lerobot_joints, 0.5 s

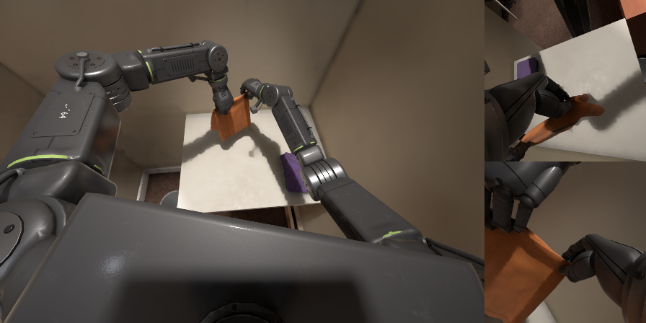R joints 43 -4 -32 61 39 -38 -23, 666 95 285, 33 32 -89, 63 63 46, 2, tips 11 36 102, 18 50 106, 4 52 107, -11 43 103, -23 44 91. L joints 85 31 -99 72 99 -78 -96, 574 188 286, 33 33 -88, 63 63 47, 0, tips 16 -38 102, 17 -51 107, 3 -48 106, -11 -42 103, -23 -43 92. Torso joints 940. Base. Camera 118 13 770, 44 8 -89, 17 -99 0
{"right_j1.pos": 43.0, "right_j2.pos": -4.5, "right_j3.pos": -31.7, "right_j4.pos": 61.0, "right_j5.pos": 39.3, "right_j6.pos": -38.4, "right_j7.pos": -23.3, "right_grip.pos": 3, "right_thumb_x.pos": 10.8, "right_thumb_y.pos": 36.2, "right_thumb_z.pos": 102.3, "right_index_x.pos": 17.9, "right_index_y.pos": 49.9, "right_index_z.pos": 105.9, "right_middle_x.pos": 4.4, "right_middle_y.pos": 52.3, "right_middle_z.pos": 106.6, "right_ring_x.pos": -10.7, "right_ring_y.pos": 43.2, "right_ring_z.pos": 102.5, "right_little_x.pos": -22.8, "right_little_y.pos": 43.7, "right_little_z.pos": 91.5, "left_j1.pos": 85.0, "left_j2.pos": 31.1, "left_j3.pos": -98.8, "left_j4.pos": 71.6, "left_j5.pos": 98.6, "left_j6.pos": -78.5, "left_j7.pos": -96.1, "left_grip.pos": 0, "left_thumb_x.pos": 16.0, "left_thumb_y.pos": -38.3, "left_thumb_z.pos": 102.4, "left_index_x.pos": 16.6, "left_index_y.pos": -50.8, "left_index_z.pos": 106.6, "left_middle_x.pos": 3.4, "left_middle_y.pos": -47.7, "left_middle_z.pos": 105.6, "left_ring_x.pos": -11.0, "left_ring_y.pos": -42.1, "left_ring_z.pos": 103.0, "left_little_x.pos": -22.8, "left_little_y.pos": -42.5, "left_little_z.pos": 91.9, "t1.pos": 940.3, "forward.pos": 0.0, "left.pos": 0.0, "turn_left.pos": 0.0}

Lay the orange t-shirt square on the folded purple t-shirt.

{"right_j1.pos": 42.9, "right_j2.pos": -4.5, "right_j3.pos": -31.7, "right_j4.pos": 61.0, "right_j5.pos": 39.3, "right_j6.pos": -38.4, "right_j7.pos": -23.3, "right_grip.pos": 0, "right_thumb_x.pos": 18.1, "right_thumb_y.pos": 67.1, "right_thumb_z.pos": 82.4, "right_index_x.pos": 16.3, "right_index_y.pos": 26.7, "right_index_z.pos": 94.8, "right_middle_x.pos": 3.9, "right_middle_y.pos": 37.5, "right_middle_z.pos": 100.1, "right_ring_x.pos": -10.7, "right_ring_y.pos": 43.0, "right_ring_z.pos": 101.8, "right_little_x.pos": -22.7, "right_little_y.pos": 43.7, "right_little_z.pos": 91.5, "left_j1.pos": 85.0, "left_j2.pos": 31.2, "left_j3.pos": -98.8, "left_j4.pos": 71.7, "left_j5.pos": 98.6, "left_j6.pos": -78.5, "left_j7.pos": -96.0, "left_grip.pos": 0, "left_thumb_x.pos": 18.5, "left_thumb_y.pos": -68.6, "left_thumb_z.pos": 82.4, "left_index_x.pos": 16.6, "left_index_y.pos": -25.4, "left_index_z.pos": 94.8, "left_middle_x.pos": 3.8, "left_middle_y.pos": -37.1, "left_middle_z.pos": 99.3, "left_ring_x.pos": -10.2, "left_ring_y.pos": -41.9, "left_ring_z.pos": 102.2, "left_little_x.pos": -22.8, "left_little_y.pos": -42.5, "left_little_z.pos": 91.9, "t1.pos": 940.3, "forward.pos": 0.0, "left.pos": 0.0, "turn_left.pos": -2.4}
